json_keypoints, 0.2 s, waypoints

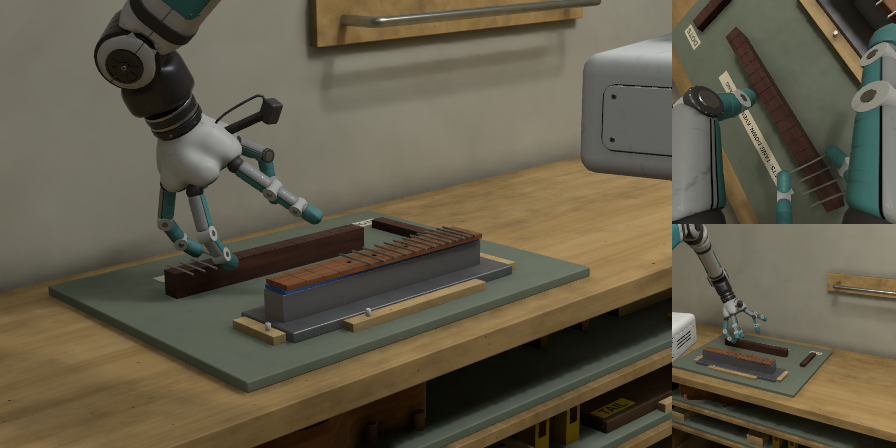R 705 -76 77, -12 -48 -87, 22 84 -50, 101, tips 0 -58 147, 109 -36 132, 34 47 147, -34 47 147, -113 -37 129. Base. Camera -119 904 415, 55 -79 -26, -82 -57 -2
{"arm": {"points": [720.1, -17.8, 181.2, 691.6, -126.1, 107.0, 718.7, -24.9, 47.0], "thumb": [0.0, -58.2, 146.7], "index": [109.5, -35.6, 132.3], "middle": [34.4, 47.3, 146.6], "ring": [-34.4, 47.2, 146.7], "little": [-112.6, -37.1, 128.9]}, "base": [0.0, 0.0, 0.000]}

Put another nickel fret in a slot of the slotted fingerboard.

{"arm": {"points": [716.9, -18.1, 187.1, 688.4, -126.5, 113.0, 715.5, -25.1, 52.9], "thumb": [0.0, -57.7, 146.7], "index": [112.8, -36.6, 128.9], "middle": [34.2, 47.8, 146.6], "ring": [-34.1, 47.8, 146.7], "little": [-112.6, -37.4, 129.2]}, "base": [0.0, -0.1, 0.000]}
